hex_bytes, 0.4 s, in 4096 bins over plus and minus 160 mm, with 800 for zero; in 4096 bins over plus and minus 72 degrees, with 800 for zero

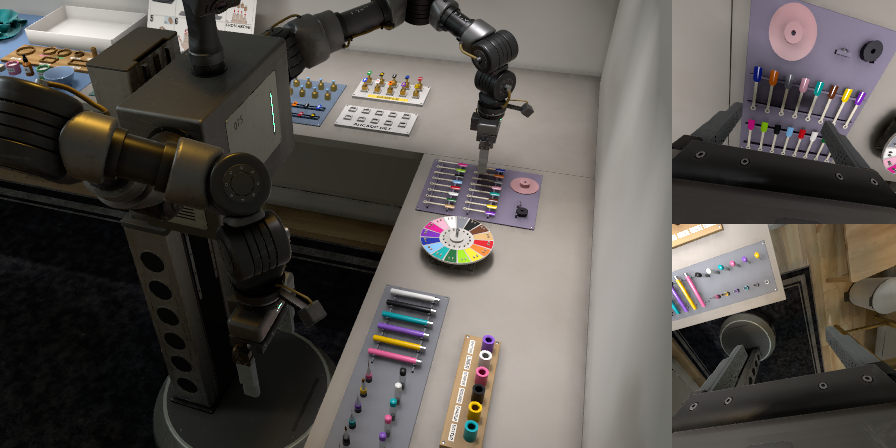R -119 738 612, 0 100 0, -34 0 -94, 110. L 349 940 1410, 0 100 -1, -31 -1 -95, 110. Base. Camera 1023, -2 63 77, 100 3 0

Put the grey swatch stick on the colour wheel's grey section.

8008008008008008000007F17EC80B7F97FE7F4000800800800
